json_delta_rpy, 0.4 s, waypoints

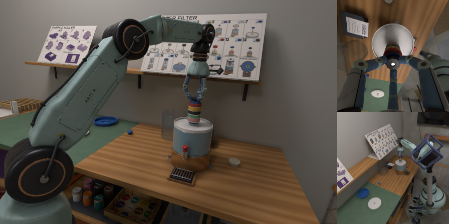R 490 -243 327, -1 1 -100, -97 26 1, 30, tips 0 -23 147, 21 11 146, -18 12 147. Base. Camera -274 -387 484, 90 32 -29, 34 -94 5

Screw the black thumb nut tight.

{"arm": {"position": {"x": -0.2, "y": 0.2, "z": 0.2}, "rotation": {"roll": 0.0, "pitch": 0.0, "yaw": 24.6}, "grip": 0.30, "thumb": {"thumb_x": 0.0, "thumb_y": -6.0, "thumb_z": 0.0}, "index": {"index_x": 4.0, "index_y": 3.6, "index_z": -0.1}, "middle": {"middle_x": -7.0, "middle_y": 3.0, "middle_z": 0.0}}, "base": {"forward": 0.2, "left": 0.0, "turn_left": 0.0}}
